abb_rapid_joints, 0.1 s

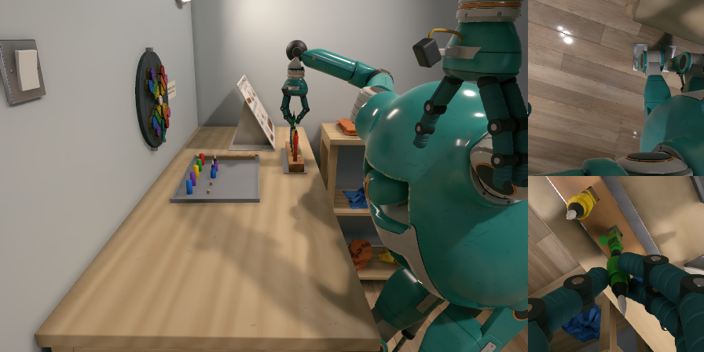R joints -51 61 95 110 -82 109 -151, 141 -623 160, -2 -5 -100, 71 -70 3, 7, tips 0 -13 145, 12 9 147, -12 12 147. L joints 170 105 -82 130 -34 116 -17, 242 285 309, 0 0 -100, 0 -100 0, 126, tips 0 75 145, 12 -74 147, -12 -74 147. Torso joints 360. Base. Camera 580 645 441, -23 -91 -35, -97 25 0
T_ROB_R: MoveAbsJ [-51.0,61.0,94.6,110.1,-81.8,109.0,-150.8], vmax, fine, tool0;
T_ROB_R: g_MoveTo 6.9;
T_ROB_R: Set_thumb [0.0,-13.3,145.1];
T_ROB_R: Set_index [11.5,9.4,146.6];
T_ROB_R: Set_middle [-11.5,11.9,147.4];
T_ROB_L: MoveAbsJ [169.7,105.4,-81.7,130.5,-34.4,115.8,-17.0], vmax, fine, tool0;
T_ROB_L: g_MoveTo 126.1;
T_ROB_L: Set_thumb [0.0,75.1,145.4];
T_ROB_L: Set_index [11.5,-74.0,146.6];
T_ROB_L: Set_middle [-11.5,-74.0,146.6];
Set_torso [360.1];
Set_base [0.0,0.0,0.0];

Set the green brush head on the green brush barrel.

T_ROB_R: MoveAbsJ [-50.6,60.6,93.6,110.6,-82.3,108.3,-150.8], vmax, fine, tool0;
T_ROB_R: g_MoveTo 0.0;
T_ROB_R: Set_thumb [0.0,-4.3,141.2];
T_ROB_R: Set_index [11.5,4.1,144.4];
T_ROB_R: Set_middle [-11.5,2.1,143.5];
Set_base [-0.1,-0.1,0.0];
